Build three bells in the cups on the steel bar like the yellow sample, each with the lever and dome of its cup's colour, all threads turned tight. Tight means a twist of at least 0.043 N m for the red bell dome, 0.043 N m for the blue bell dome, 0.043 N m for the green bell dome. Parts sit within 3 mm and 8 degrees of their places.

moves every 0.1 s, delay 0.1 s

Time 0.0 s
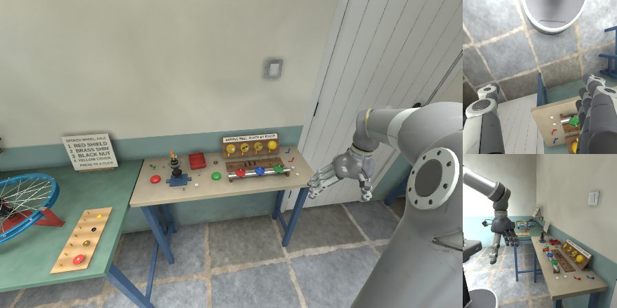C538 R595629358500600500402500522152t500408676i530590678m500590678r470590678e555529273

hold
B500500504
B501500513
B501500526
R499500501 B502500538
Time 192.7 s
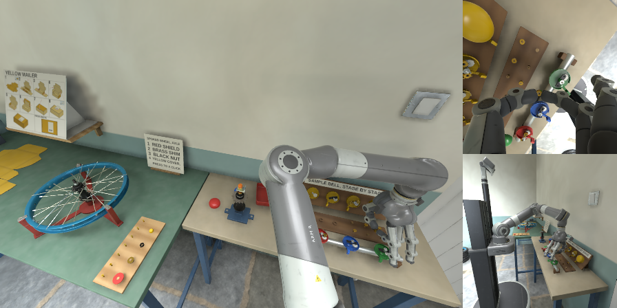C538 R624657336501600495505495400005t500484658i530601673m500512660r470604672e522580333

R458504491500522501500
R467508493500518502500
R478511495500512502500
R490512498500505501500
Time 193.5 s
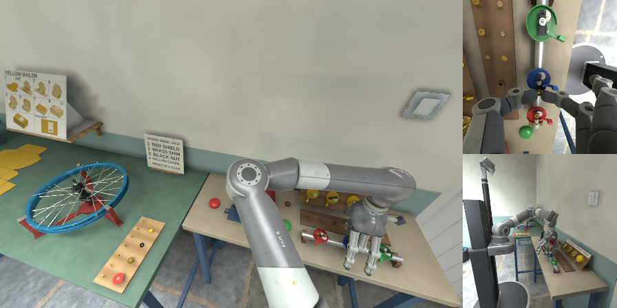C538 R606662332499600496472495404005t500484658i530601673m500512660r470601673e508588332

R500500500
hold
R500500500500501500500
hold
hold
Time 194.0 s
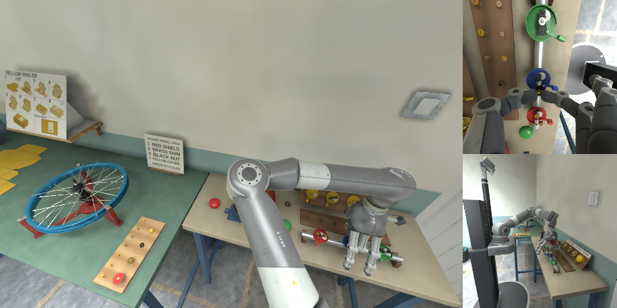C538 R606662332499600496472495404005t500484658i530601673m500512660r470601673e508588332

R499504500
R499508500
R499509501
R500508500
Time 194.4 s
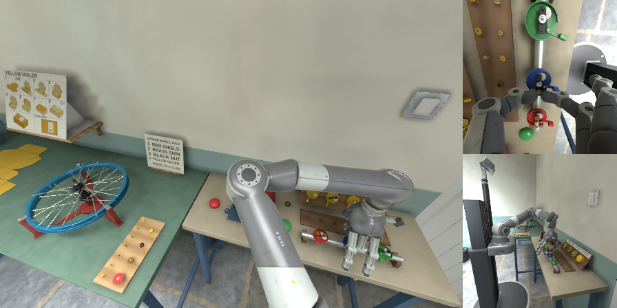C538 R606665332498600496472495404005t500484658i530601673m500512660r470601673e508590333

R500505500
R500503500
hold
hold
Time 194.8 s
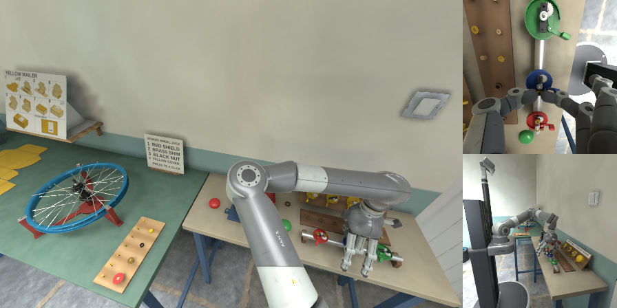C538 R606666332499600496472495404005t500484658i530601673m500512660r470601673e508591333

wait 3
R500501500
R500502500
hold
R500501500
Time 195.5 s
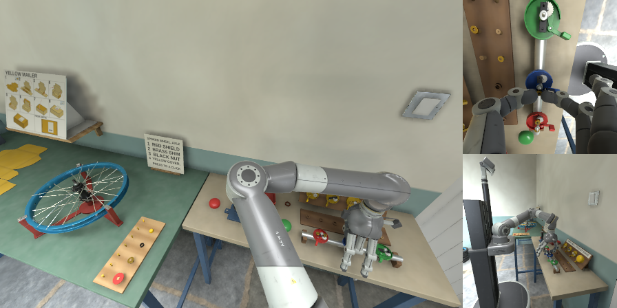C538 R606667332499600496472495404005t500484658i530601673m500512660r470601673e508591333

hold
hold
hold
Rt500503498m500496498r500499500
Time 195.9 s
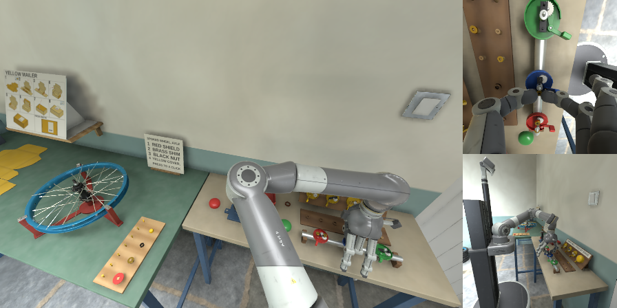C538 R606667332499600496472495404005t500484658i530601673m500512660r470601673e508592333

R500499500t500501499m500499499r500499500
R500497500t500499500m500501500r500501500
R500496500t500498500m500502500r500501500
R500492499t500496500m500504500
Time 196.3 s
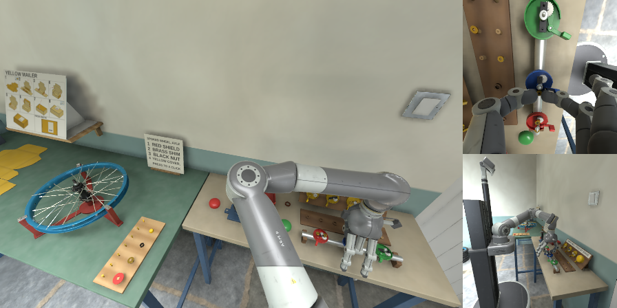C538 R606666332499600496472495404005t500483658i530601673m500512660r470601673e508591333

R501488500500499500500t500497500i500511494m500504500r500510494
R507486504500494500500i500515491r500516490
R513488508499487500500i500516489r500516489
R522491514499479500500i500513490m500501500r500513491
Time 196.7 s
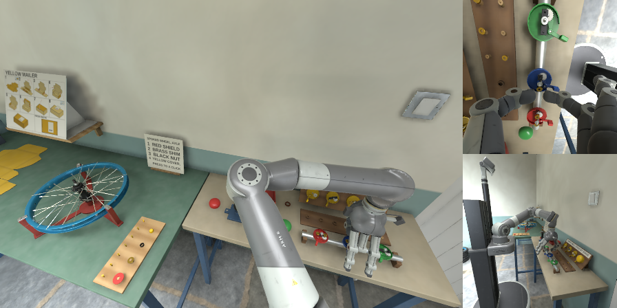C538 R607662333499600496475495403012t500481658i530609669m500516660r470610668e509587332

R528494518499473500500i500510492r500509493
R532497521499469500500
R534499522499467499500r500502498e532489503
R535502522500467499500r500504497e532493503
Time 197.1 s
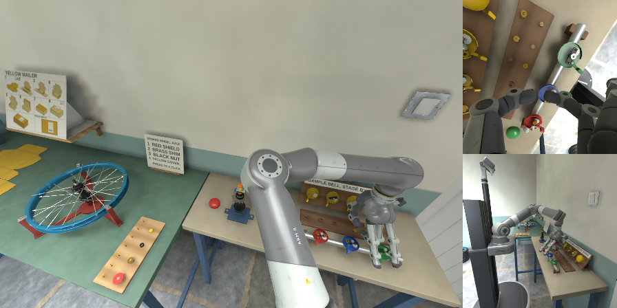C538 R620659341501600493520493402013t500480658i530623658m500517660r470621660e524579333

R534506522500468499500t500501500i500501499
R532509520500470499500r500502498
R527512518500473499500
R520515513500480499500
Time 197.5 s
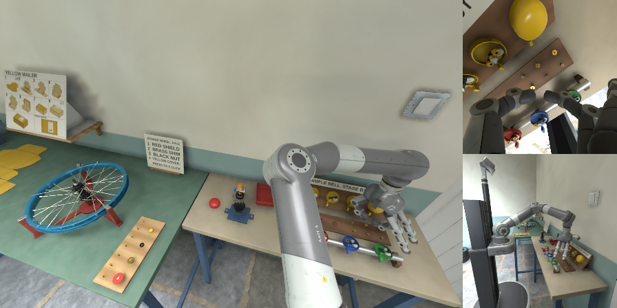C538 R635662350504600493563492423013t500481658i530624657m500517660r470625657e538577334

R513517509501487499500
R507515504501494499500
R502511501
R500507500
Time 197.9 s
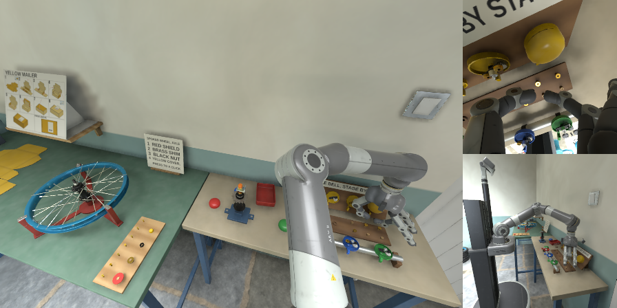C538 R640668354506600494575492434012t500481658i530624657m500517660r470625657e542579335

R499504500
hold
hold
hold
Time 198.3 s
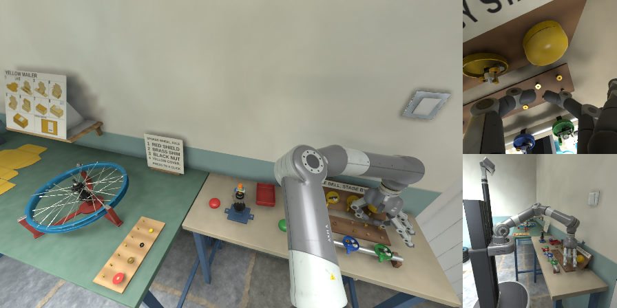C538 R640670354506600494575492434012t500481658i530624657m500517660r470625657e542579335

hold
hold
R501505499
R501510499
R500513500500499500500
